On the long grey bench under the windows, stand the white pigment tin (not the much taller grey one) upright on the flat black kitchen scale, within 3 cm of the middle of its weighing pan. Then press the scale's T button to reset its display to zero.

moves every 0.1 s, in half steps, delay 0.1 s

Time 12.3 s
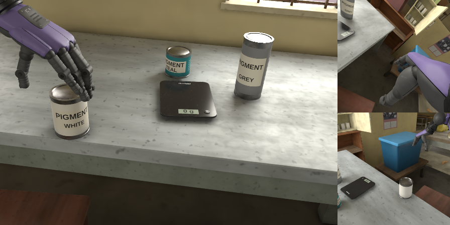C534 R451573375499600500599501488093t515490622i521603619m504605623r487605619l472601598e374535421

hold
Rt500498500i500502499
Rt500491498i500510495m500506497r500503499
Rt499482493i500523486m500511493r500507496l499506496
Rt500478487i500523483m500519488r500519487l498513490
Rt501481485i500517484m500518486r500521485l497519482
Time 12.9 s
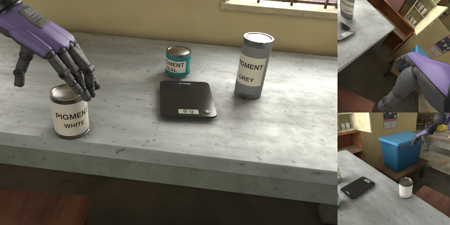C534 R451573375499600500599501488093t514478619i521618612m504613619r487610617l471604597e374535421

Rt499490490r500517487l497517482
Rt500496494m500509491r500507493
Rm500506495r500505494
Ri500500501m500502499r500501498l501500500
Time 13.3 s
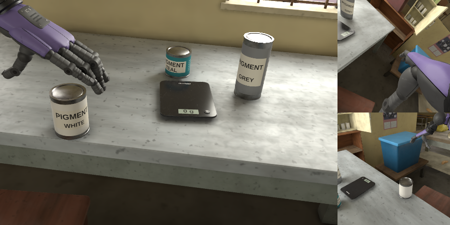C534 R451573375499600500599501488093t514464606i521630599m504629605r487629603l468623578e374535421

R499502504497504497500t500508505i500491508m500489509r500488510l503492510
R497504510492508493500t500510509i500488510m500487510r500489510l503491511
R497506516488512492500t500512509i500487510m500487510r500489509l503490511
R497506516487514491500t500511507i500488509m500495504r500495504l501495505
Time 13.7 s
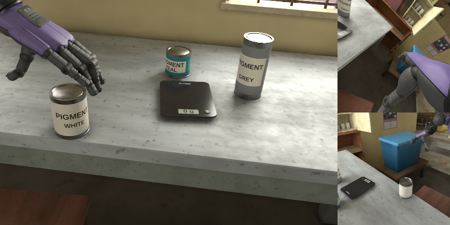C534 R451574376502600496599497484093t515471611i521621607m504621612r487621610l471616587e373539423

R495510524487516491500t500505503i500497503m500496503r500495504l501495504
R490514539485518493500i500497503m500496503r500496503l500496503
R487520558483518496500i500498502
R487528573484520500500t500501500i500497502l500499501
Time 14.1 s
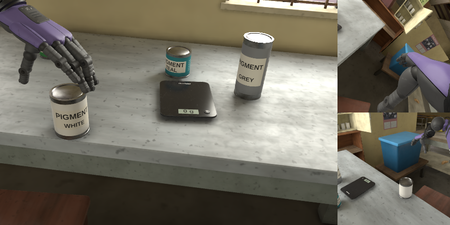C534 R450576382507599485596489473093t515478617i521615613m504615617r487615614l472610592e369554434

R485530579489518504500t500503501
R483528578498514506500t500502501i500498501m500499501
R484528573500512506500i500500499m501500500
R483532581505510507500t500501500i500500499m500501500
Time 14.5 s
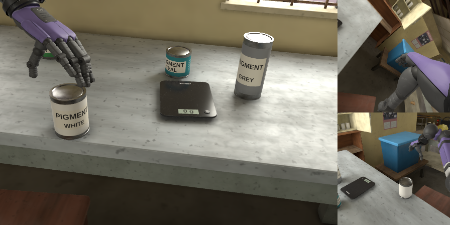C534 R446582398502598478592490462093t515480617i521612615m504613618r487614614l472610593e364569453

R480538594510508506500i500501500m500501500e471534573
R485528579510506503500e468530568
R485530572511504502500e469524560
R485528564511502502500e470518548
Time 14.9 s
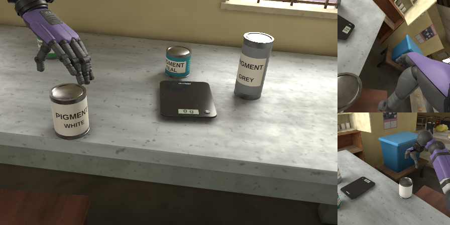C534 R442589417497599485590496457093t515481617i521613614m504614618r487614614l472610593e358577469

R484534568513502500500e462516547
R483544575515502497500e455516549
R485548564514504496500
R489544543511504496500
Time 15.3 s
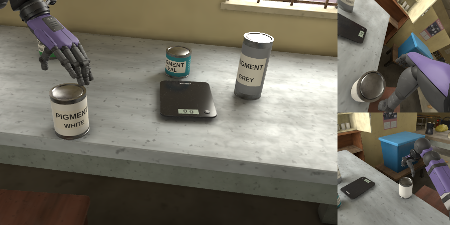C534 R439597432498600495589500455093t515481617i521612614m504614618r487614614l472610593e350581480

R495532522508506497500
R498524511
R500512503501502498500
R500506500
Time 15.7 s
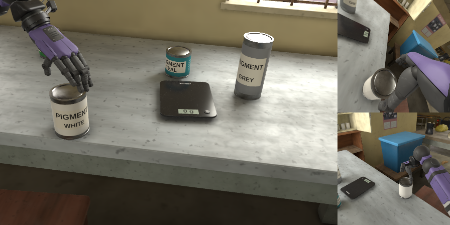C534 R438604437500600500588500452093t515481617i521612614m504614618r487614614l472610593e344582484

hold
hold
R499516502t500501500i500499500m500498500r500499501l500499501
R497534503t500502501i500498501m500497501r500498501l500498502
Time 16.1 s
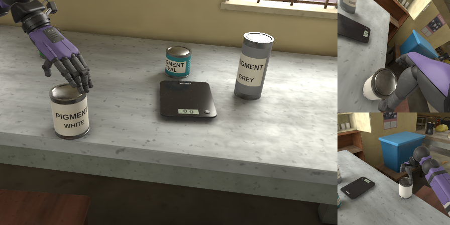C534 R438604437500600500588500452093t515481617i521612614m504614618r487614614l472610593e344582485

R496546505500502500500t500504502i500496502
R497548500t500501501i500497501m500498501r500497501l500498502
R497542500t500502501i500497501
R498532499t501508502i500496502m500498501
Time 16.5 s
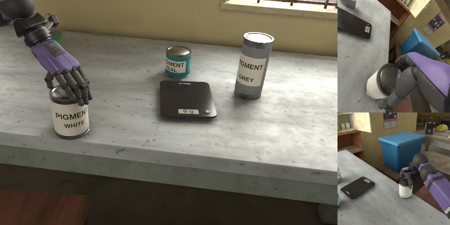C534 R437614438500600500587500451093t515484619i521609616m504611619r488612616l472607595e341582487

R500516500t500501500i500501500m500501500
Rt500504501i500498501m500498501
R500500500t500496499i500502499m500501500
Rt500500501i500496502m500496502r500498502l500493504
Rt500501502m500495503r500497502l500493505
